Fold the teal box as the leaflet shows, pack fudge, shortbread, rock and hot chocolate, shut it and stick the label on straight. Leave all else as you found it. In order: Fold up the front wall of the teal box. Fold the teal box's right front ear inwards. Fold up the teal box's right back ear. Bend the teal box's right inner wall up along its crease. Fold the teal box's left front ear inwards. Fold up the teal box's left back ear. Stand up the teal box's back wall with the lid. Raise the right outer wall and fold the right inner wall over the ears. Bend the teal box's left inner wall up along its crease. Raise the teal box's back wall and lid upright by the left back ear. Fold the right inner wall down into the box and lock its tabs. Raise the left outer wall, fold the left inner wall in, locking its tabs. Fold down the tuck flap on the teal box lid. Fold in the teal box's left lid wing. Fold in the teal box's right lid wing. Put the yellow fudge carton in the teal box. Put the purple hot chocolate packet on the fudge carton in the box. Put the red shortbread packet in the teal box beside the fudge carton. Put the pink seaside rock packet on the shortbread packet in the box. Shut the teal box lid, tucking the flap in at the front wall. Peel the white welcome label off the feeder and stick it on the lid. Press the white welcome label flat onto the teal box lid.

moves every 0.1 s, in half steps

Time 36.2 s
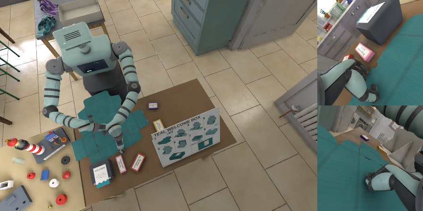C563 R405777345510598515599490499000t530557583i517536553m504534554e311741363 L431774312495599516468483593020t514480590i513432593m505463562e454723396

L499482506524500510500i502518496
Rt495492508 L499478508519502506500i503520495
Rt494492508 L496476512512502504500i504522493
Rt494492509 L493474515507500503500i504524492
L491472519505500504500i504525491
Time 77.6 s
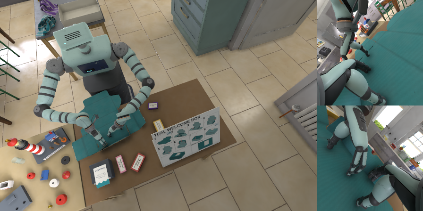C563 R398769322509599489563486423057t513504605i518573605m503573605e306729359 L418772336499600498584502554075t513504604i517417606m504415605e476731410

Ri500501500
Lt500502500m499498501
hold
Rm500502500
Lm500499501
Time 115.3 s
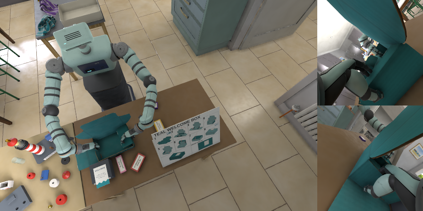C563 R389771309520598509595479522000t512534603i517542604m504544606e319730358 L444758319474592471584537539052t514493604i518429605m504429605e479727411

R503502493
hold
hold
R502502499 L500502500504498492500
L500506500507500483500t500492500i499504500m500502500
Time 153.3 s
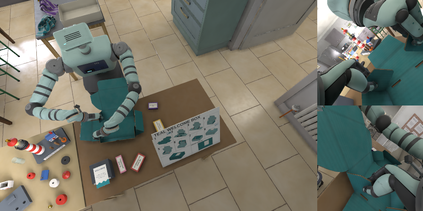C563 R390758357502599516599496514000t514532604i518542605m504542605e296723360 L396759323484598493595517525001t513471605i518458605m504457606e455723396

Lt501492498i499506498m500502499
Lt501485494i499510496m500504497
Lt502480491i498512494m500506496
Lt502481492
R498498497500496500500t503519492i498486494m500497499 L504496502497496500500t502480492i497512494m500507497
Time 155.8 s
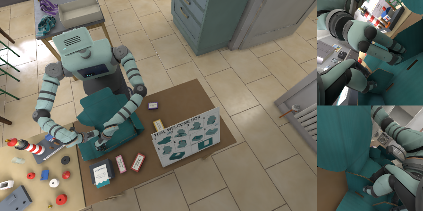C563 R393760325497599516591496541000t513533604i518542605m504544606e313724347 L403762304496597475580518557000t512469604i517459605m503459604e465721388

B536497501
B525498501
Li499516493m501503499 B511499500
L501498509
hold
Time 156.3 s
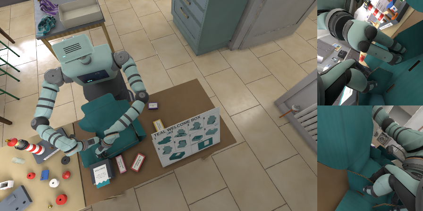C563 R395759317497599516591496541000t513532604i518542606m504544606e314723336 L405762295496597476580517557000t513469604i518459605m503458605e468720378

hold
Li498513494m500506497
hold
hold
hold
Rt503516494i499488495 L500496503t501490497i499507498m501503499
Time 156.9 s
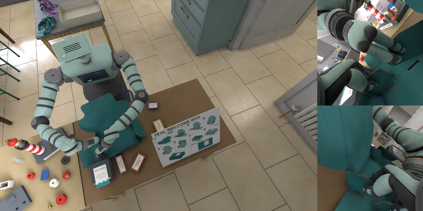C563 R395760316497599516591496540000t513533604i518542606m504544606e315723336 L405762295496597476580518557000t512469604i518459605m502458605e468720378

Rt503515494i499489495 Lt501500500i501500500m501500500
Rt502514495 Lt500501500i500499500m500499500
Rt501514495m500496498 Lt500501500i500498501m500498500
Rt501513495i495491496 Lt500501500i500497501m499497500
Ri495491496 Lt500502500i500496501m500497500
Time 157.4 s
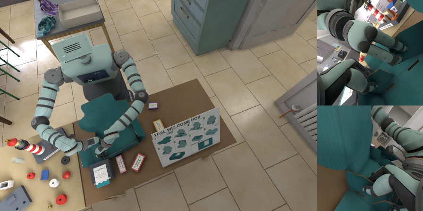C563 R395759316497599516591496540000t515532605i522541605m504543605e315723336 L405762295496597476580518557001t512472604i518458605m503457605e468720378

Lt501508500i500486500m500489500
Ri497491496m500497498 Lt501513500i500483500m500486500
Rt502512496i498492497 Lt501516500i500480499m501485500
Lt500518500i500481499m501483500
Lt500518500i500482500m501481500
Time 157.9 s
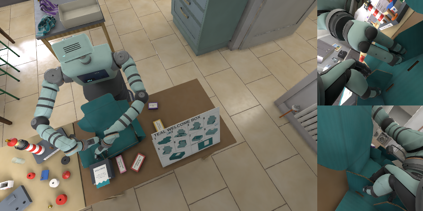C563 R395759316497599516591496540000t514532604i517542606m504544605e314723336 L405762295496597476580518557039t513489605i518436606m503438605e468720378

Lt500518500i500482500m500480500
Lt500516498i499485500m500481500
Lt500510498i499489499m500485500
Li500492499
hold
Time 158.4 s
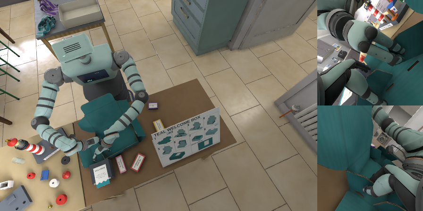C563 R395760316497599516591496540000t514532604i517542605m504544605e315723336 L405762295496597476580518557080t513509604i517414605m503412606e468720378

hold
hold
hold
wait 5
L500490503
L500474503
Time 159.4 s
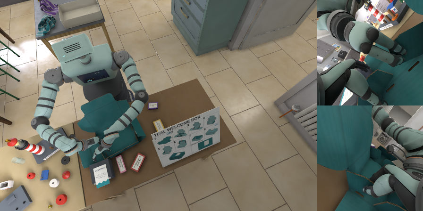C563 R395760316497599516591496540000t514532604i517542605m504544605e315723336 L405760295496597476580518557080t513510603i518411604m503410606e468720378

L504452502
L510432503
L524422510498500501500
L545424522496500505500
Ri500493497 L566440539494498509500
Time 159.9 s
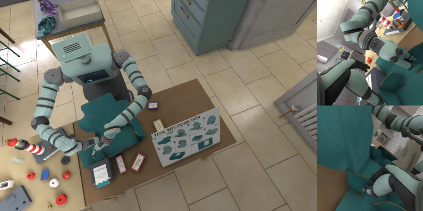C563 R395760316497599516591496540000t513532604i517542605m504544605e315723336 L412742298494596474579521557080t513510603i518411604m503410606e474712380

L585464558490498514500
L594480568488500518500
L598484573488500518500e588520594
R502500499501500502500 L596484574488498518500e577516600
R503506493503502500500 L595484572488498518500e565520603
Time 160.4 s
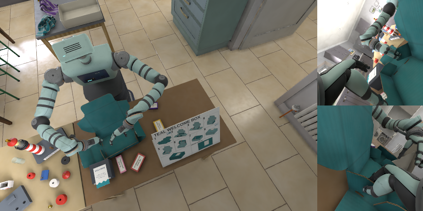C563 R395760316496599517591497540000t514532604i518542605m504544605e315723336 L437737316479590462574540555080t513510603i518411604m503410606e498715403

R506512488504504502500 L597486571488500518500e552522605
R508516487504504502500 L597486571488500518500
R507516485504504502500 L592496568487498519500
R507518485505502504500 L583516562485498523500
R507518485505500504500 L566536549481500525500
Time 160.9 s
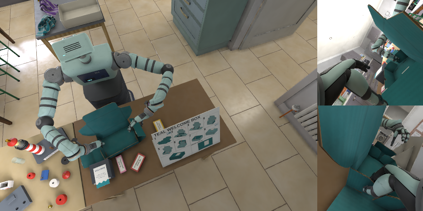C563 R397764312495597522593497538000t514532604i518542605m504545606e321724336 L461737333464579450564560549080t513510603i518411604m503410606e509723432

R507518485504500502500 L547556533481498528500e476616553
R505522489503500500500 L534562520482496527500e461626535
R501524494 L524552517485496520500e455610522
R499528498 L515534511489498512500e464574511
R497538500t498511496 L507518503
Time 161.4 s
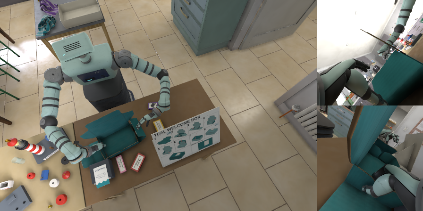C563 R398768310494597524593496538000t516532604i518542605m504544605e326726336 L468749338451563440550577540080t513510603i518411604m503410606e501749443

R499546498 L500506497
R497544500
R497536502
hold
hold
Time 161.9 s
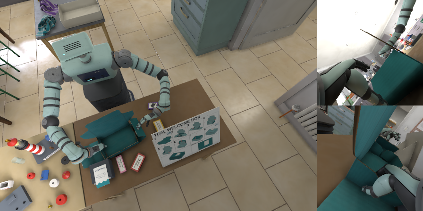C563 R399771310495597523592496538000t516531604i518541605m504543604e327728337 L468749338451563440550577540080t513510603i518411604m503410606e500750443

hold
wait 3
L497498492
L496498491
L498498494
hold
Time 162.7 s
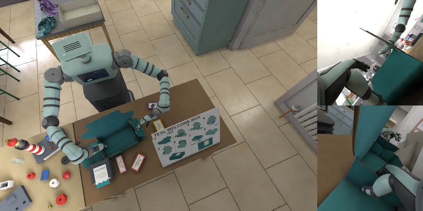C563 R399771310495597523592496538000t516531604i518541605m504543604e327728337 L468749337451563440550577540080t513510603i518411604m503410606e500750442

hold
hold
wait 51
R496528501 L492516499496502508500t500493502i500507502m500503500e478534496
R496524501 L486532500492504513500t500490502i500510502m500509500e457560494
R496520501 L484530494491504511500t500492501m500512500e460552489
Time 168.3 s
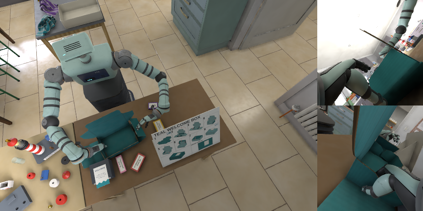C563 R399771310494597523592496538000t516531604i518541605m504543604e327728337 L467751337448560439547579538080t513507604i518414605m503412605e495757441

R496516501 L482520488493504507500t500495500i500505500m500505500e472530485
L479510488498506504500t500497500i500503500m500504500e485514482
L478500489500506500500t500499500i499500500m500501500
L476492487504504495500t500494501i500503501m500503500
L475488486508504490500t500501500i500499500m500500499
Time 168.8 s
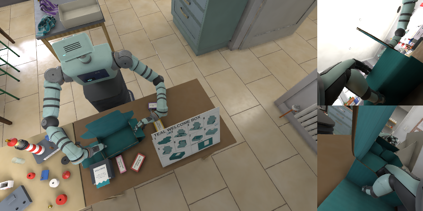C563 R399771310494597523592496538000t516531604i518542605m504543604e327728337 L461754334443556440546582533065t513499605i517422606m503421606e492760437

L473490482511506485500t500496500i500502500m500501500
L470490482512508482500t500493500i500504500m500502500
L469496480512510482500t500490500i500506500m500503500
L469502480513510481500
L471506484514508478500t500505499i500497499m500499500
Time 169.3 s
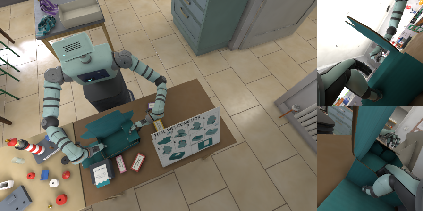C563 R399771310494597523592496538000t516531604i518542605m504543604e327728337 L454753330449569450560571537055t513493605i518427606m504424605e497751429

L475508486514508478500t500508499i500495499
L482510488512506479500t501507499
L489508491511502480500t501504500i500498500
L495504496506500488500t501501500
hold
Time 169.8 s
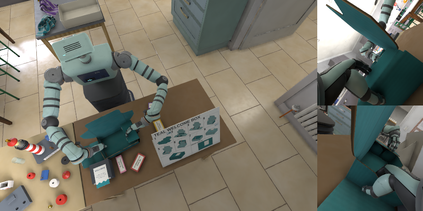C563 R399771310494597523592496538000t516531604i518542605m504543604e327728337 L450756328462584461574553541067t513502604i518423605m504423605e500743423

Lt500498500
Lt500497501
hold
Lt500497501
L497500500t500496500
L496502501
hold
L496500498t501496500
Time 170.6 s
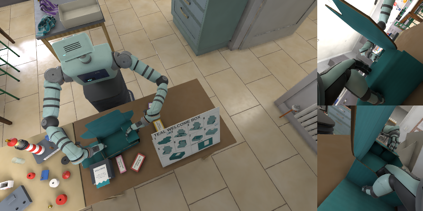C563 R399771310494597523592496538000t516531604i518542605m504543604e327728337 L450756328462584461574553541065t512500604i518423605m504423605e500743423

hold
Lt501495501
R497514502t500521492i498487494m500494498 L493500497504500495500t501497501i500505500m500505500
R497506502t502532482i497479488m500489495 L485504493508498484500t501498501
R496500501t503537477i496476485m500487493 L484508492513498476500t501498500i500505500m500505500
R497494502i496476485 L489510495516500474500t501498500i501500500m500505500
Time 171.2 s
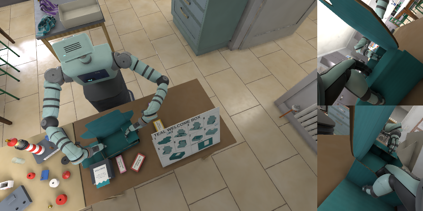C563 R398770310494597524592497538000t515532604i518541605m504543605e326728337 L449758327473590467580540545061t512502604i517427605m504428605e501738420

R498492501 L493510497518500473500t501498500i500499500m500505500
L494510499516500471500m500505500
L496512501515500470500m500505500
L498514501516500471500t501497501i500501500m500501500
L502516503516500474500t501490501i500505500m500502500
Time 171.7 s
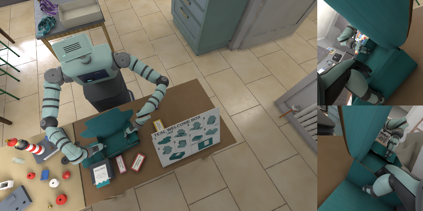C563 R398770310494597524592496538000t515533604i518541605m504543604e326727336 L449762327499598482587510549056t513499604i518427605m503433605e500729412

L502514503512500479500
L502512503510500483500
L503512505507500485500
L503512505506500488500
L505512504506500491500t500496500i500504500m500504500
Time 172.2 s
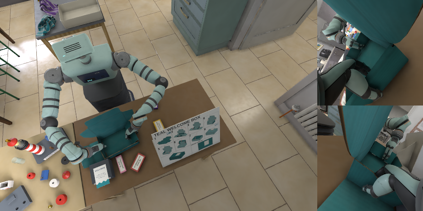C563 R398770310494597524592496538000t515533604i518541605m504543604e326727336 L450766328513599490587494549045t513491605i517431605m503434605e499725407

R500502503 L505510504504500492500
R500504503 L503508505504500495500t500495499i500505499m500505499
R498506501 L505506507500500500500t500495499i500505499m500505499
R498508501 L506504505492500510500t500495499i500505500m500505500
R500506503 L508502504488500518500t500496499i500504500m500505500e510516525
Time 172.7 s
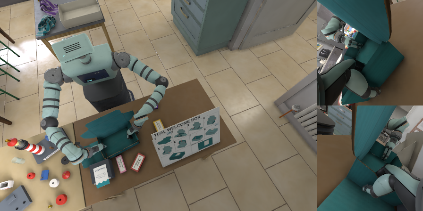C563 R398770310494597524592496538000t515533604i518541605m504543604e326727337 L452768329511599488587497549031t513484604i517439605m503440605e499726409

R500506503 L508502504489500520500t500496500i500504500m500505500
L506500505489500520500t500495499i500504499m500506499
L505494504488500521500t500494500i500505500m500506499
L504492502490500517500t500494499i500505499m500507498
L501492502495500511500t500494499i500506499m500507498
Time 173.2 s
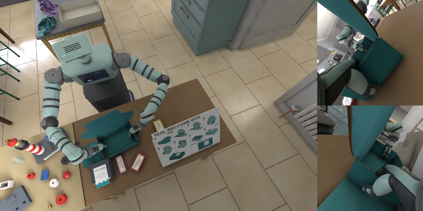C563 R398770310494597524592496538000t515533604i518541605m504543604e326728337 L453768330494597479586516548018t513476603i517445604m503445605e502731416

L498494501498500504500t500493499i500506499m501507499
Lt500493499i500506499m501507499
Lt500493498i500506499m500507498
Lt501491498i500506499m500507498
Lt501490497i500506499m500507498
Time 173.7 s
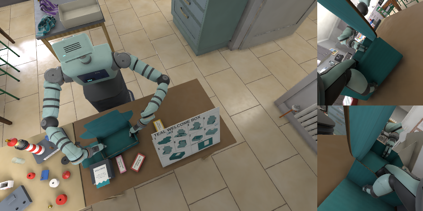C563 R398770310494597524592496538000t515533604i518541605m504543604e326728337 L453767330493597478586517548007t513471603i518451604m503451605e502731417

Lt501489496i500506498
Lt501487496i499507498m500507498
Lt501486495i499507498
Lt502485494i499508497m500508497
L499498498t502483494i500509497m501509497
L500506497493500497500t502482493m501509496
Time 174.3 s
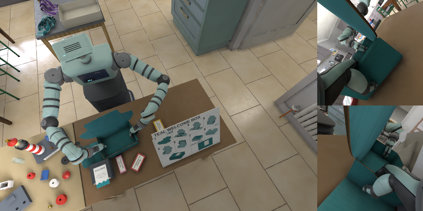C563 R398770310494597524592496538000t515533604i518541605m504543604e326728337 L453767330493597478586517548004t513470603i517454604m503453605e502731417

L499512496487500492500i500510496
L499514498484498492500t502485495i500507497m500508496
L498514501484498492500t501488496i500505498m500507497
L498514501490498492500t501490497i500503499
L498518501495498496500t501491497i499502499m501506497
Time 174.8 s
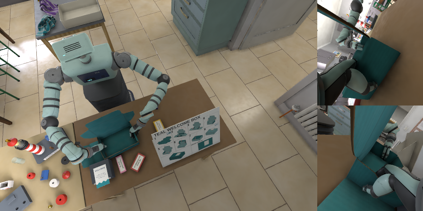C563 R398770310494597523593496538000t515533604i518541605m504543604e327728337 L453770329500594466587517547004t513471603i518454604m503453606e502734420

L500520500t501493498
L499524498i500503499
Lt501494499m501505498
Li500502500
hold
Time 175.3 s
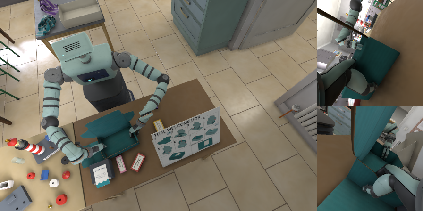C563 R398770310494597523593496538000t515533604i518541605m504543604e327728337 L453770329500594465586517548005t512472603i518454604m504454605e502734420

Lt502494499
L503522500i500501500
L503526500t502495499
L503532500i500500499m500503499
L503534500i500499500
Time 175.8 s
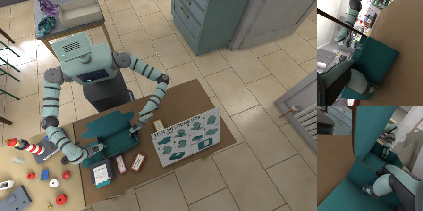C563 R398770310494597523593496538000t515533604i518541605m504542604e327728337 L452771329501594466586517548005t511473603i517455604m504455605e502735419

L503534500t502495499i500499500
L503534500
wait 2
Rt505536477i497475484m500487492 L506536501t501498500m500501500
L506538501t501500500m500501500
R502500499 L502500499500500500500t500499500m500501500
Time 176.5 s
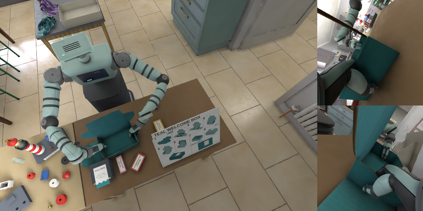C563 R398770310494597523593496538000t515533604i518541605m504542604e327728337 L452771329501595468586516549008t511475604i517454604m504455605e502735419

Lt500499500m500500499
Lm500501499
R500500503
hold
Rt503535479i497476486m500488493 Lt502499500i500498501m499500500
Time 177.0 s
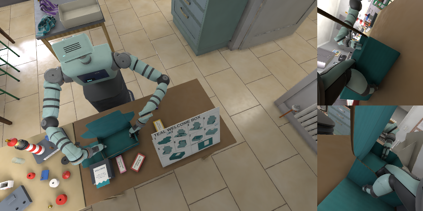C563 R398770309494597524592496538000t516533604i518541605m504542604e327727336 L452771328501594467586516548009t511476604i517454604m504454605e502734419

R500500503t502529485i498481490m500490495 L500502500i500501501
R500498503t501523489i498485492m500492495 L497498500
Rt501519492i499487494m499493496 Li500503501
R498498501t500517493i499489495 Lt501499500i500504500
Rt500515494i500490495m499495497 Lt501497499i500501499m501502499
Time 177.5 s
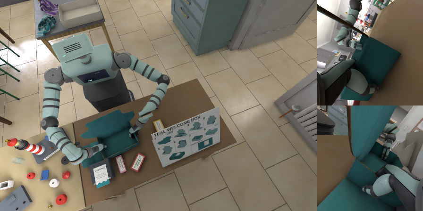C563 R398770309494597524592497538000t516532604i518542605m504542604e326727336 L452770328501594467586516548009t512477604i518455606m503454605e502734419

Rt500514495i500490496m500496498 Lt501492499i500503498m501503499
Rt500513495i497493497 Lt501488497i500504497m501504498
Rt499513496m501497499 Lt501487497i500505498
Rt499512496i498493497 Lm500503499
R498500501 Lt502488497 B500503500
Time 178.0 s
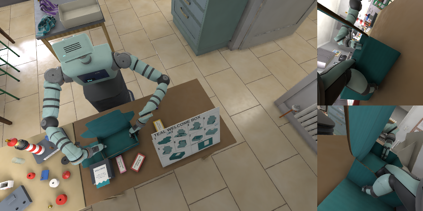C563 R399770309494597524592497538000t516531605i517542605m504543605e326727336 L452770328501594467586516548005t512475604i518457604m504456605e502734419

Rm500496498 B498513500
Rt499511496 B495528500
Li499505498m500504498 B493539500
Lt501490497 B493542500
B495534500
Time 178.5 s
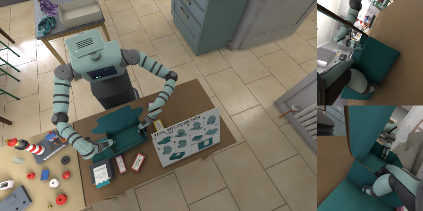C563 R415770318493597523593497538000t515531605i517542605m504543605e341727344 L469770337501594467586517549005t512474604i518456605m503455605e516734426

B497519500
hold
hold
hold
hold
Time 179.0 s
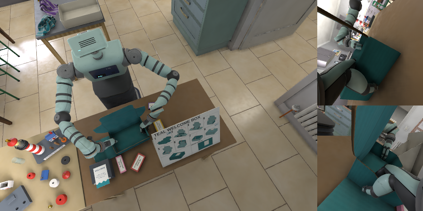C563 R416770318494597524593496538000t515531604i517542605m504543605e344727346 L470770337501594467586516548005t512475604i517457604m503456605e520734428

hold
hold
hold
L498498501500500500500
Rt500510497i500494498m500497499 L498506501t502490497i500502499m500502499
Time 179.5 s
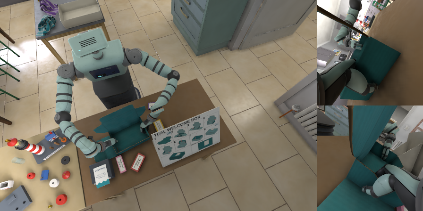C563 R416770319494597524593497538000t515531604i517542605m504543605e345727346 L470770337501594467586516549005t512474604i517457604m503456605e520734428

R500500503t500509497i500495498 L497514500
R498502501 L497522500t502491498
R498504501t500508497m500497498 L500528500i500501500
Rt500508498 Lt502492498i500502499
Ri499496499m500498499 L500526500
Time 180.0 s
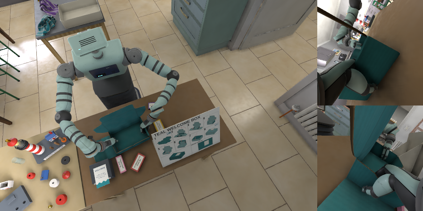C563 R416770319494597523593496538000t515531604i518542605m503543604e345727346 L470771337501595468586516549005t511474604i518457604m503456605e520734427

Li500502499
Rt501507498
hold
Lt502494499i500501500m500501500
Rt500507498 Lt501498500
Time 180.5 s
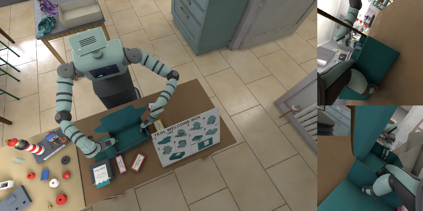C563 R416770319494597524593496538000t515531605i518542605m503543605e345727346 L470771337501595468586516549006t510475604i518457604m503456605e520735427

L500526500t500501500i500499500m500499500
Lt500501500i500498500
Lt500501500i500497500m500497500
Lt501502500i500495501m500497500
L502526499t501506500i501489501m500492500
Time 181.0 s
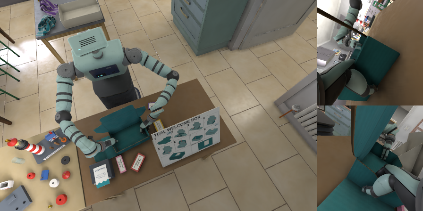C563 R416770319494597524593496538000t515531605i518542605m503543605e345727346 L470772337500595468586516549010t510477604i517456603m503453605e519735427

Lt503508500i501484501m500489500
Lt504508501i500483502
Lt504509501
Lt505509502i500499501
Lt506510501i500503500
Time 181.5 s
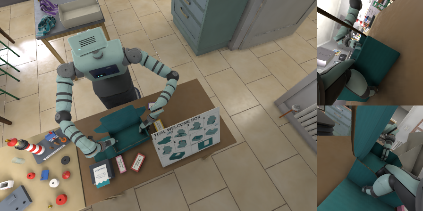C563 R416770319494597524593496538000t515531605i518542606m503543605e345727346 L469772337500595468586516549025t510479603i518439606m503442605e519735427

Lt506510502i500504500
L503528500t507511502
Lt507511502
Lt508512502
Lt509512502
Lt509513502
Lt510514502
hold
Lt511515502
L504526502t512520501i500496500m500495501
L504510502t513528499i500490500m500490501
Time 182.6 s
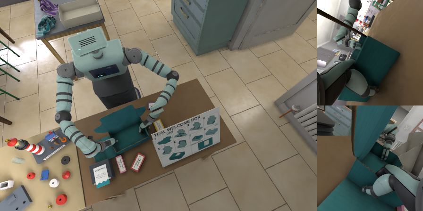C563 R416770319494597524593496538000t515531605i518542606m503543605e345727346 L469771337501594467586516548025t511480604i518441605m503441605e519735427

L504490502t514537496i500485500m500485500
L502470503t513540493i500483500m500483500
L501452502t509531490i500484500m500484500
L498428501t497503500
L498412501502504499500t489487505
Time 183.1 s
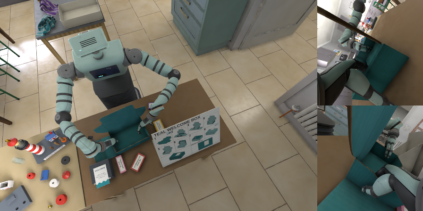C563 R417770319494597524593497538000t516531605i518542605m503543605e345727346 L470764337501594467586516549080t525522598i518420606m503420606e521729427

L506406501512516499500t490483506
L510410503523530501500t493488503
L500432497536534502500
L482462485543530502500
L450504467544502503500
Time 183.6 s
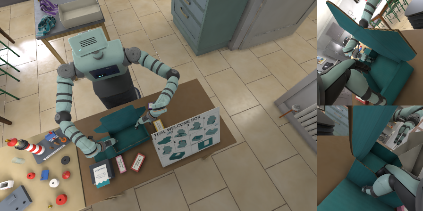C563 R417770319494597524593497538000t515531605i518542605m503543605e345727346 L470742337495600492595507529074t513504604i518417606m503417606e516715412

L426542454542476500500
L439568462529472499500
L461580476516480498500
L481582491
L494578499500496500500
